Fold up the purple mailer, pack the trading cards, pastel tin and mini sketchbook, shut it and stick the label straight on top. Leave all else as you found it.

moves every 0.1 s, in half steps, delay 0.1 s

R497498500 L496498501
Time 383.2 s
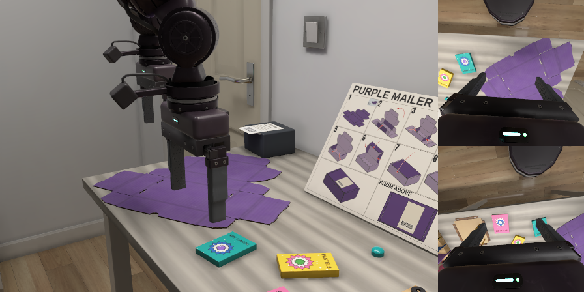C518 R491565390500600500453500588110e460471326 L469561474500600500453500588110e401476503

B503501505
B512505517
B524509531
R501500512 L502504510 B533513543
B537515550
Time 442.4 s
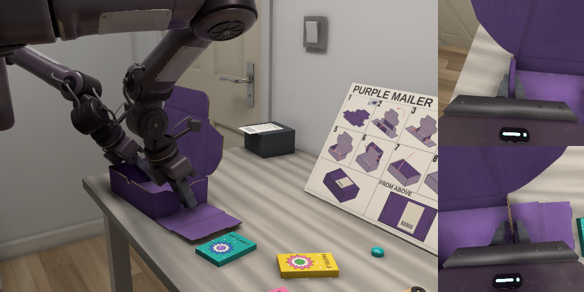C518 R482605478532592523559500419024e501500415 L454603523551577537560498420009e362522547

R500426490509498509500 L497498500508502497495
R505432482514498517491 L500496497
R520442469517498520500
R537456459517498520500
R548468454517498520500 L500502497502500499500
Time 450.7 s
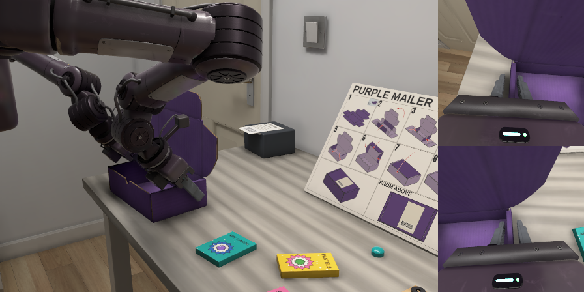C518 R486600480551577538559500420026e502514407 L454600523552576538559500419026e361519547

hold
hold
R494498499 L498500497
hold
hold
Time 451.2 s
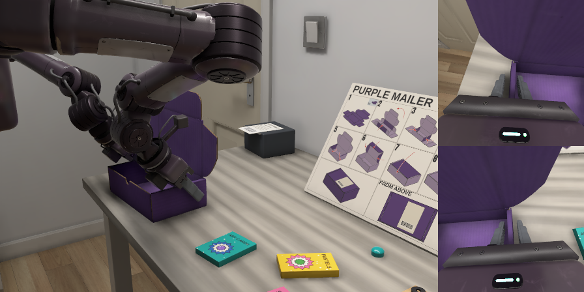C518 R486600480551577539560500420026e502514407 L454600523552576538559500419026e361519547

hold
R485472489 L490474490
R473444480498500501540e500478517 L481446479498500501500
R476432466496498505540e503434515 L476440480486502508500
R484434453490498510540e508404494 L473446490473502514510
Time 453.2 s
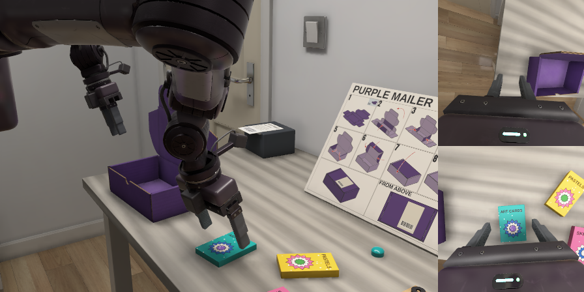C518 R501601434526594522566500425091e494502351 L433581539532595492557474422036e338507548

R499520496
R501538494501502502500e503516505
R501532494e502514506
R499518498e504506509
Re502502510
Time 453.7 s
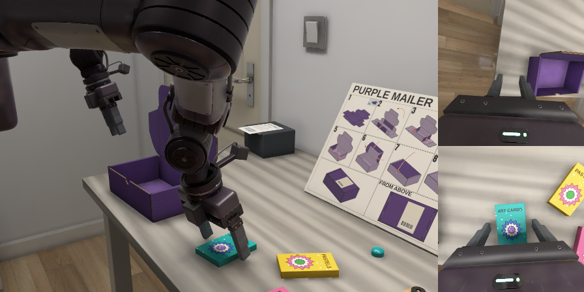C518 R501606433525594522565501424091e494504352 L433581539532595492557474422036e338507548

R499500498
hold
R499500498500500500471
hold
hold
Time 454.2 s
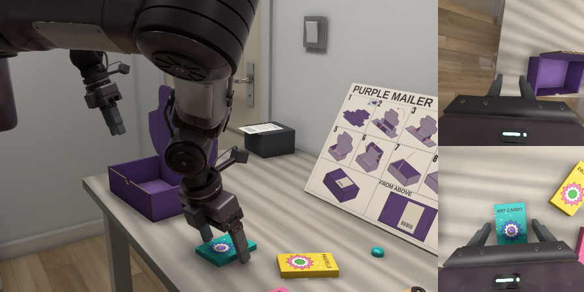C518 R501607434526594523565501424091e495504352 L433581539532595492557474422036e338507548

hold
hold
hold
hold
hold
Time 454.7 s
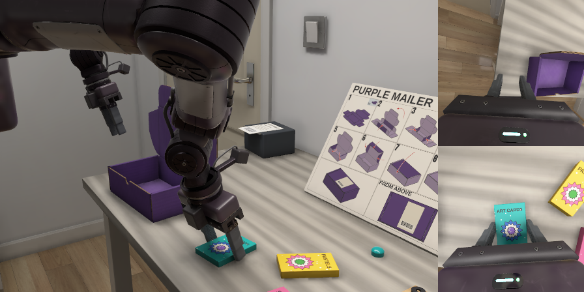C518 R501608434526594523565501424065e495504352 L433581539532595492557474422036e338507548

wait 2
R497458502
R495420506
R491422511
R487438516499502498500
R479438532499504498500
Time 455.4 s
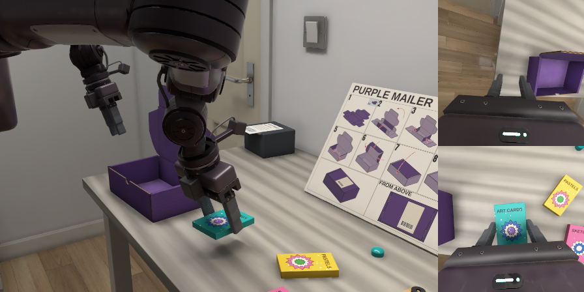C518 R500593435526594523565501424065e493502350 L433581539532595492557474422036e338507548

R470434548498504501500
R462444561
R454458569500502500500
R448476576e529468621
R448490578500502500500e517458632
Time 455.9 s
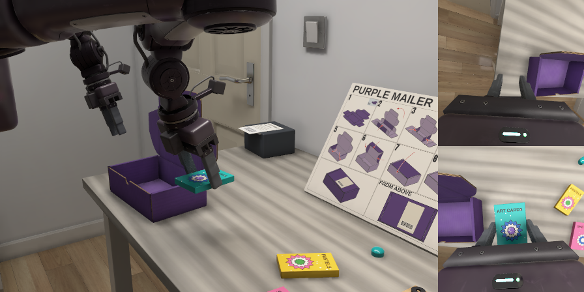C518 R491579451526594521563500422065e502495369 L433581539532595492557474422036e338507548

R447500581e504458634
R449506580500502500500e490466632
R449512577e482484620
R448514578503502500500e475502611
R448514578e464498606
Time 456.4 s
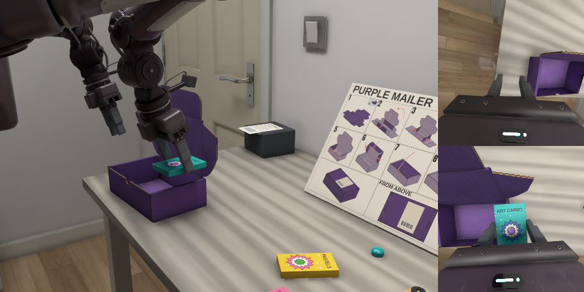C518 R477581474527594520561500421065e502486406 L433581539532595492557474422036e338507548

R449512577500502500500e455490603
R449512577500502500500e454500591
R449512577e451514583
R449512577502502499500e448522578
R453510572e448520568
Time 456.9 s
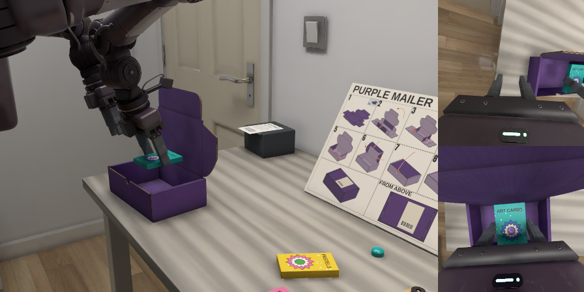C518 R463585497527594520559500420065e490486433 L433581540532595492557474422036e338507548

R471506542
R490500510501500502500
hold
hold
hold
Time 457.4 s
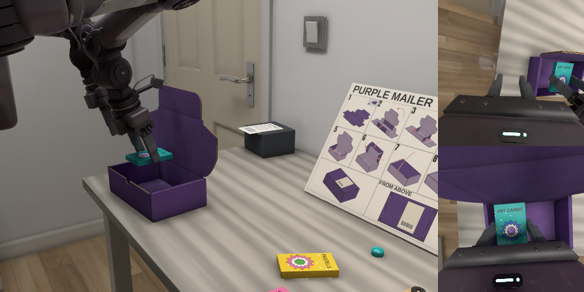C518 R458586505527594520559500419065e483489442 L433581539532595492557474422036e338507548

hold
R500498497
R502498496
hold
hold
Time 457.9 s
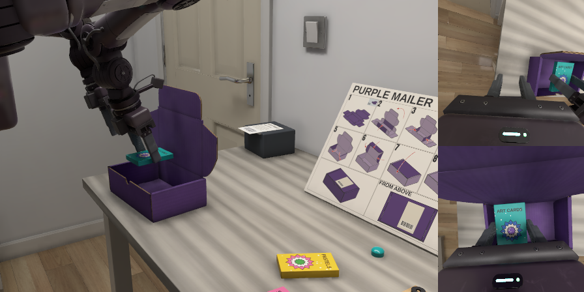C518 R458586505527594520559500419065e483489442 L433581540532594492557474422036e338507548

hold
hold
R499532498
R499568498
R499578496502500499500
R499568496
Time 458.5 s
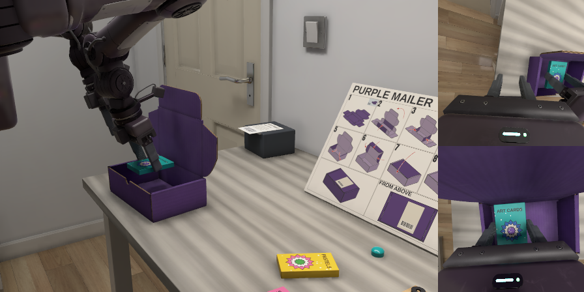C518 R458594505527594520559500419065e482494444 L433581539532594492557474422036e338507548

R499550496
R498530497500500500511
R499512498
hold
R500498497
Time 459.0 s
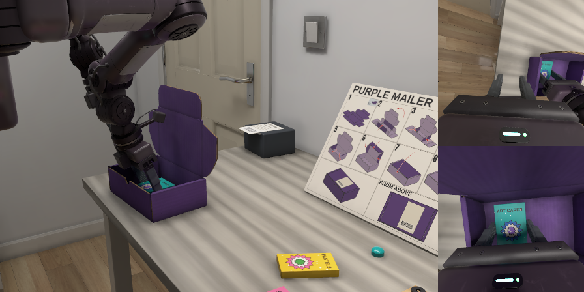C518 R458606505528594520559500419065e481501445 L433581539532594492557474422036e338507548

hold
hold
hold
hold
R500454497
R501414494500500500505e508444490
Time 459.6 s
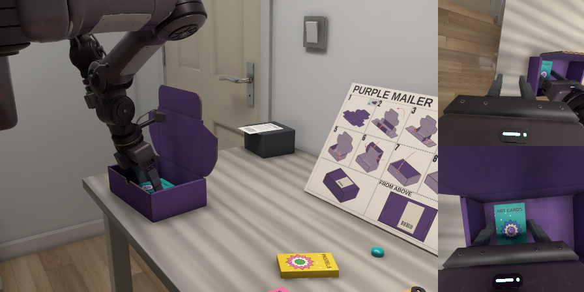C518 R458605505528594520559500419076e481501445 L433581539532594492557474422036e338507548

R502416486500504500500
R508432477500510500500
R520428462500514500500e514438471
R531420446500516500500e511414460
R540424435500516500500e517418444
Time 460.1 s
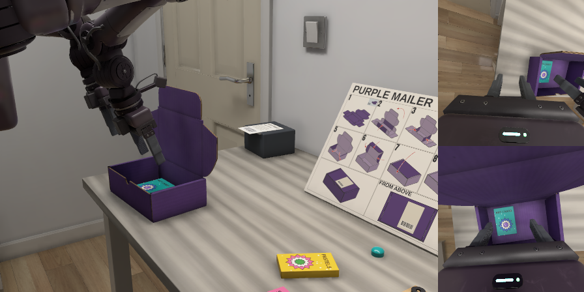C518 R461583499529594518552500415081e484486440 L433581540532594492557474422036e338507548

R550436428500514500500e526444433
R559450424500514500500e528452422
R567462421498514501500e523452415
R570474422498512501500e525470411
R571482420500510500500
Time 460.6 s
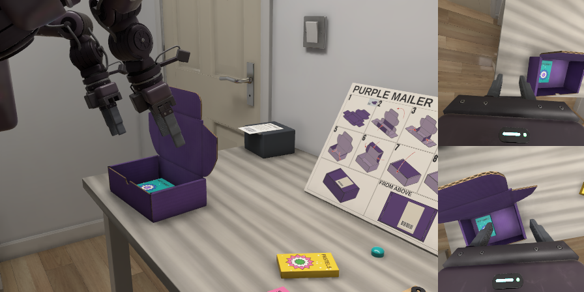C518 R477568479531594514540500408081e491468419 L433581539532594492557474422036e338507548

R573492419499510498500
R574500421499512498500
R574508421500512500500
R575512423500510500500
R575518423500510500500
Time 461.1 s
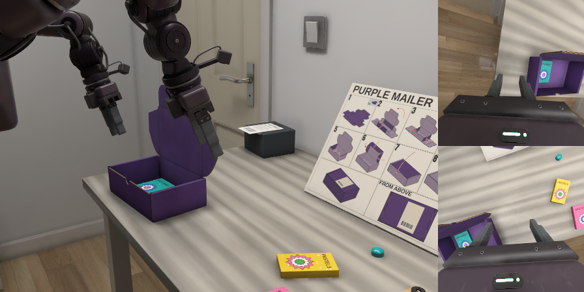C518 R497568457532594511530500405081e498470391 L433581539532594492557474422036e338507548

R573524424500510500500
R571532428499512498500
R570538429499512498500e498560431
R566544431500512500500e494574429
R563552433500512500500e489566439
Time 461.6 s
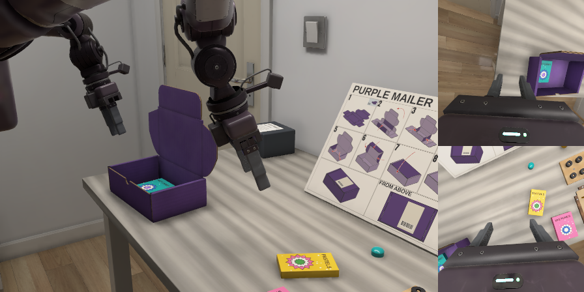C518 R518577437533594507520500402081e498483366 L433581539532594492557474422036e338507548

R558562437500512497500e489556456
R555570442500514497500e490548468
R548578449500516500500e496536488
R539576458500516500500e501526502
R520546476500510497500e502518503
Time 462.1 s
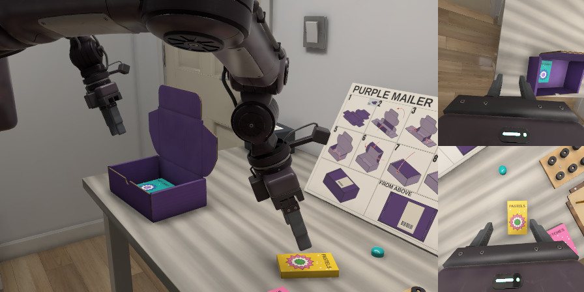C518 R533597421534594502506500400081e495498354 L433581539532595492557474422036e338507548

R504514492
hold
R496496501500500500500
R496500501
R499516498501504502500
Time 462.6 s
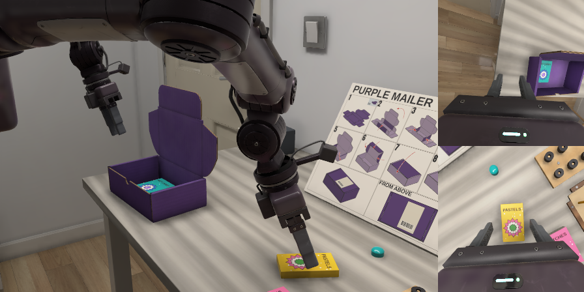C518 R535601419534594501504500400081e495500353 L433581539532595492557474422036e338507548

R498532494501506502500
R497528495
R496518498
hold
hold
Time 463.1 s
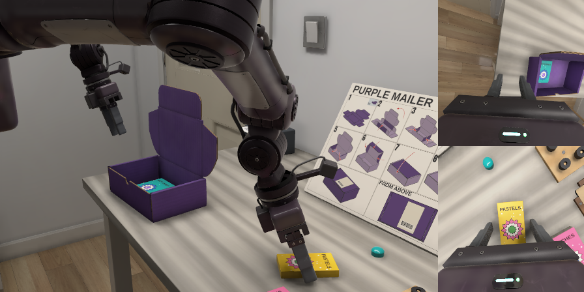C518 R535607418534594501501500400081e496501355 L433581539532595492557474422036e338507548

R499498498500500500471
hold
hold
hold
hold
hold
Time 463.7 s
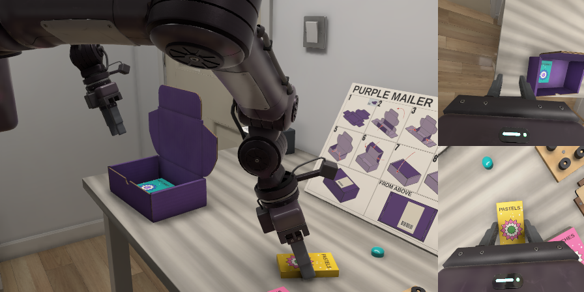C518 R535607418534594501501500400056e496502355 L433581539532595492557474422036e338507548

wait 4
R497498502
hold
hold
hold
R496456501
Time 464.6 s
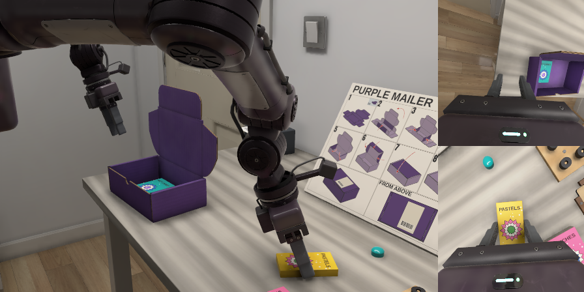C518 R535607418534594501501500400055e497502356 L433581539532595492557474422036e338507548

R493418505
R489420508500496500500
R482438513500488500500
R468440527500482500500
R450438537500482500500
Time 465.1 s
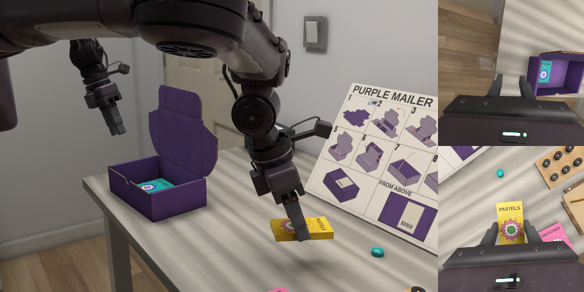C518 R531590421533594503507501400055e494499351 L433581539532595492557474422036e338507548

R434450542499482498500e513476525
R422468545499484498500e519478538
R416486547500486500500
R413500547500486503500
R416502552500488500500
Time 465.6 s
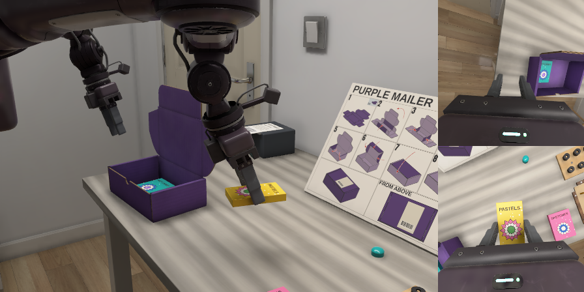C518 R512581434533594508523500403055e497495357 L433581539532595492557474422036e338507548

R418504558500488500500
R426502565500484500500e523470602
R433500572501484502500e514464610
R443500579500484500500e506472613
R447502584500484500500e496470616
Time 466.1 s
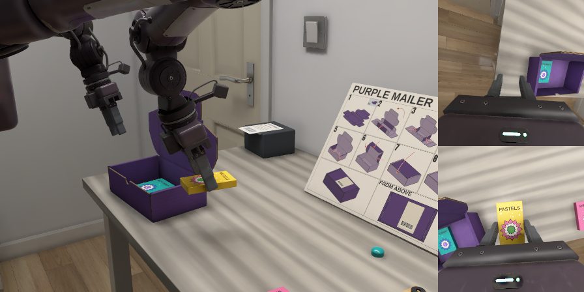C518 R492581452532594512536500407055e504489382 L433581539532595492557474422036e338507548

R451504583500484500500e487476607
R452504585501482502500e482492596
R448508583501482502500
R446510580502484499500
R443510579502484499500
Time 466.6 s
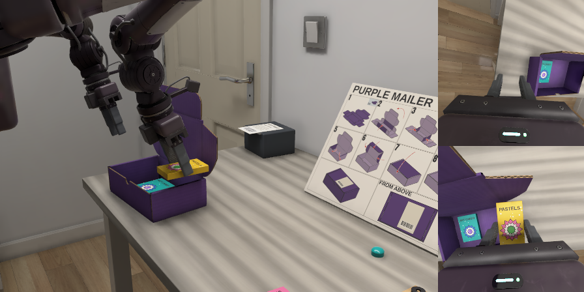C518 R478584477529594517551500414055e500485412 L433581539532595492557474422036e338507548

R446510572501484502500
R466506541501490502500
hold
hold
L501496494500500500500
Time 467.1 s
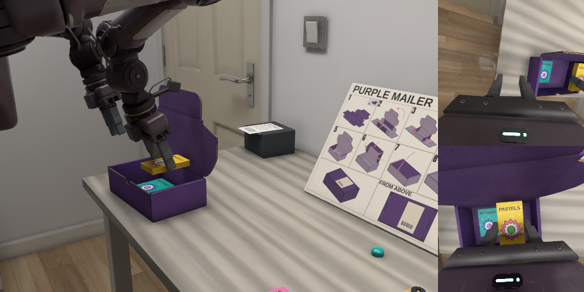C518 R469586489527594520558500419055e494488427 L433581540532594492557474422036e338507548

L500498497
hold
hold
R500498497
R502498496
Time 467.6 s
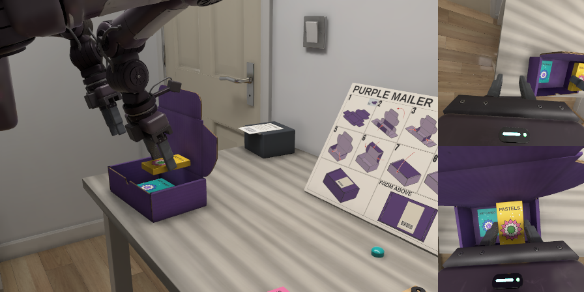C518 R469586489527594520558500419055e494488427 L433581540532594491557474422036e338507548

hold
hold
hold
R498536494e495516513
R499572491500498497500
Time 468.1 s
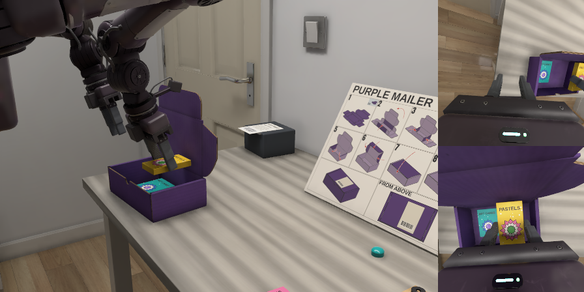C518 R469586489527594520558501419055e494488426 L433581539532594492557474422036e338507548

R501580492
R502570496500500500500
R500550497
R498530497500500500511
R498512497
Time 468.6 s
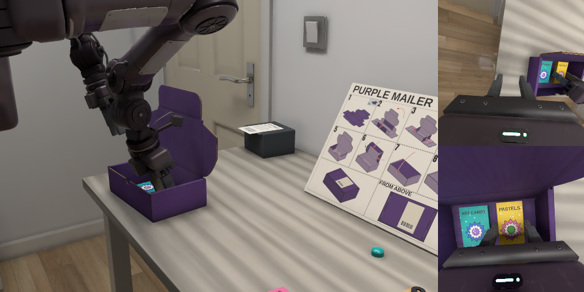C518 R469605488528594520559500419055e493498430 L433581539532594492557474422036e338507548

hold
hold
hold
hold
R500456497
R499414496500500500534
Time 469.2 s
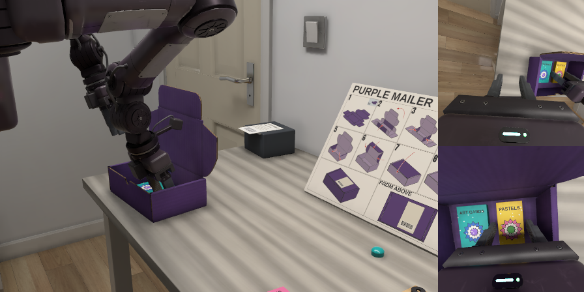C518 R469605488528594519559499419066e493499431 L433581539532594491557474422036e338507548

R502414489
R508432477500502500500e509454471
R519434457500504500500
R529430438500504500500
R537446420500504500500
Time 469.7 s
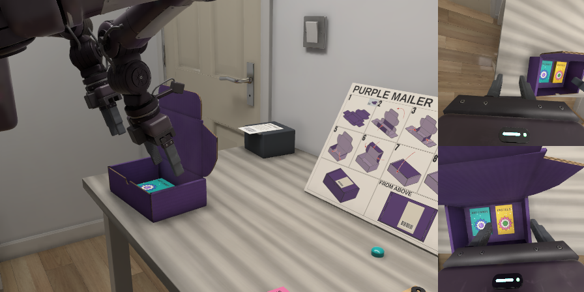C518 R471586483528594519558500418084e496486422 L433581539532594491557474422036e338508548

R541466410500504500500
R544488406
R545504404500502500500e514504388
R547512403497504502500e506514381
R546516402493504507500e496524373
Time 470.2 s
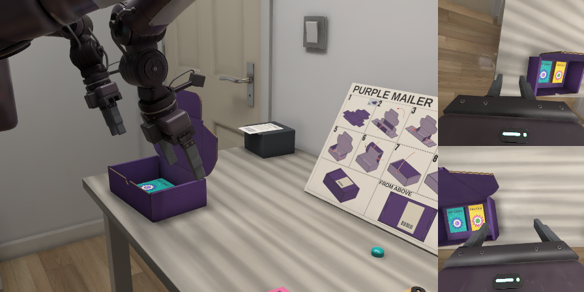C518 R484578457528594519555500416100e503482392 L433581539532594491557474422036e338507548

R544518403492502510500
R544516403492502510500
R546510402494504509500
R544504403497504507500
R542502404504502502500
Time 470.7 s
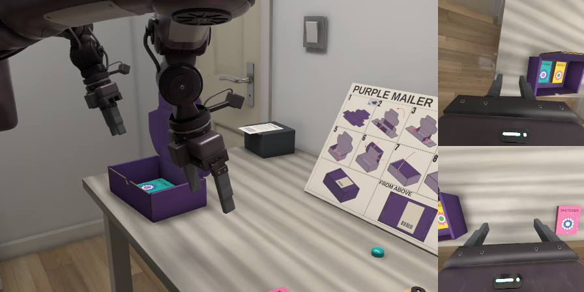C518 R497582430520597513553500415100e496492355 L433581539532594492557474422036e338507548

R542504404507502495500
R544506403505504487500e388558400
R544514403505504482500e380542420
R542530407502504486500e392532444
R537548417e422522469
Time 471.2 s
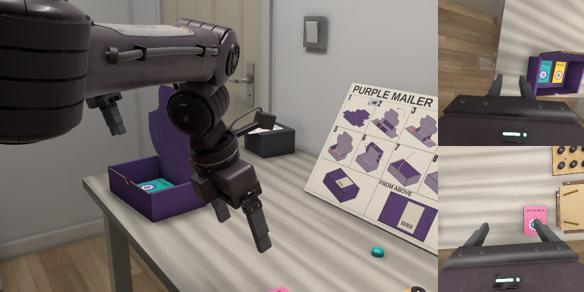C518 R509585403528594517550501414100e465509325 L433581539532594492557474422036e338507548

R532568431499504498500e457508484
R525576446500504500500e480500492
R513548469e490504497
R501514492e500502500
R497498500
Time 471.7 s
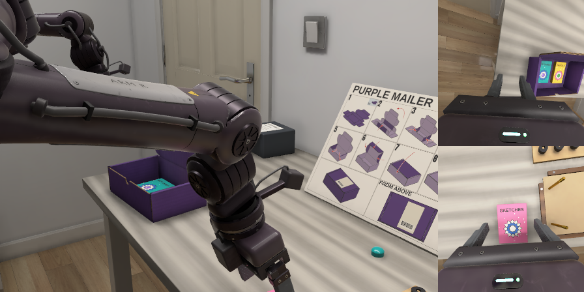C518 R516601388530594516548500412100e452512320 L433581539532595492557474422036e338507548

hold
R497500500
R499518498500504500500e516486501
R499532496499506498500e525478504
R498528497499504498500e522482504
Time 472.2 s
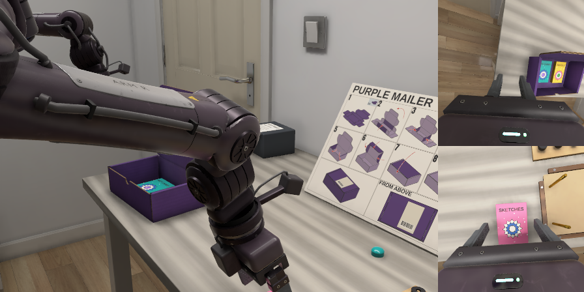C518 R516603388530594516546500411100e453511320 L433581539532594492557474422036e338507548

R497518500e518488505
Re512492504
R499500498502500499500
hold
R497498500500500500472
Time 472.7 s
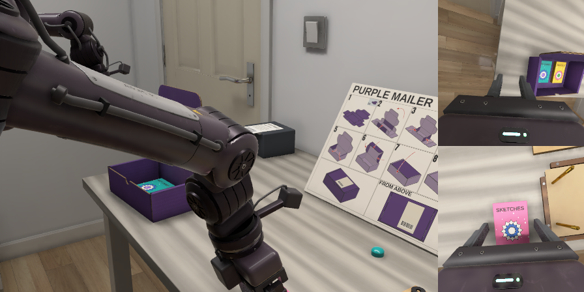C518 R516607388531594516545500411100e457508320 L433581539532595492557474422036e338507548

hold
hold
hold
hold
hold
